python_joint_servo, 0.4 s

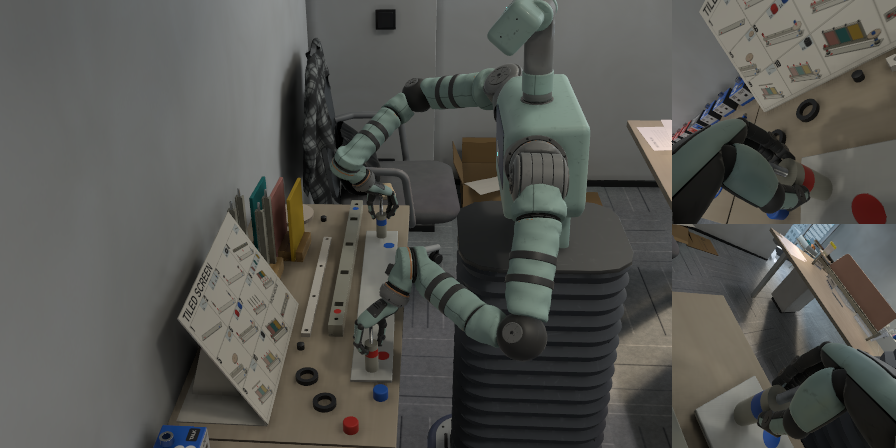R joints 60 54 -79 91 136 -123 -107, 363 -279 82, 0 1 -100, -94 -35 0, 26, tips 13 17 105, 18 55 106, 3 55 106. L joints 5 45 -30 127 41 -115 116, 357 293 77, 0 1 -100, -81 -58 0, 25, tips 13 -18 105, 18 -56 106, 3 -56 106. Torso joints 330. Base. Camera 247 1645 1146, 11 -86 -49, -99 -10 -4
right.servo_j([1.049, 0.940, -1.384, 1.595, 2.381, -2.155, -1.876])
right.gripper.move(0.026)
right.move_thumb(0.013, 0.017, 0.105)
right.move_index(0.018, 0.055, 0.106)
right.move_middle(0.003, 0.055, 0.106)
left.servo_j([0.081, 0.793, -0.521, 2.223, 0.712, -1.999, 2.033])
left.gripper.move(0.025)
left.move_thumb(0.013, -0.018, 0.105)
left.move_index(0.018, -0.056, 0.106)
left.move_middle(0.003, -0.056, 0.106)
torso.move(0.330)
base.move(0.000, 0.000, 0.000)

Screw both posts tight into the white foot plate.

right.servo_j([1.042, 0.947, -1.376, 1.573, 2.400, -2.119, -1.843])
right.gripper.move(0.008)
right.move_thumb(0.014, 0.032, 0.101)
right.move_index(0.018, 0.045, 0.102)
right.move_middle(0.003, 0.050, 0.103)
left.servo_j([0.091, 0.869, -0.558, 2.234, 0.704, -1.884, 1.962])
left.gripper.move(0.007)
left.move_thumb(0.015, -0.041, 0.098)
left.move_index(0.017, -0.041, 0.101)
left.move_middle(0.003, -0.049, 0.103)
